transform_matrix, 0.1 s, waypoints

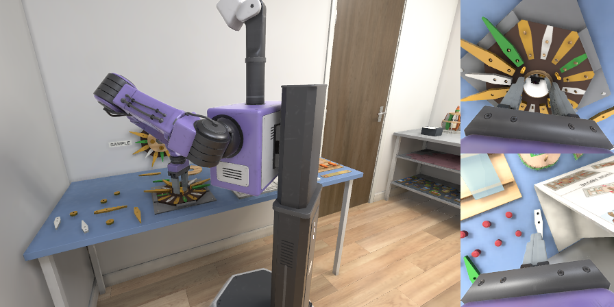R 219 -701 52, 11 33 -94, 71 63 31, 0. L 389 36 31, 0 0 -100, -15 99 0, 52. Base. Camera -257 673 455, 50 -82 -29, -86 -51 -2
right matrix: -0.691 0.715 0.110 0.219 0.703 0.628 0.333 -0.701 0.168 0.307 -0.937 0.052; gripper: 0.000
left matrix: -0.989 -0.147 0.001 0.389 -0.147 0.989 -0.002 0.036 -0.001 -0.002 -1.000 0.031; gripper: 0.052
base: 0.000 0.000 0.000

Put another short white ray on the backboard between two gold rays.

right matrix: -0.722 0.691 0.050 0.225 0.690 0.711 0.134 -0.708 0.057 0.131 -0.990 0.043; gripper: 0.068
left matrix: -0.989 -0.147 0.000 0.390 -0.147 0.989 -0.001 0.038 0.000 -0.001 -1.000 0.046; gripper: 0.060
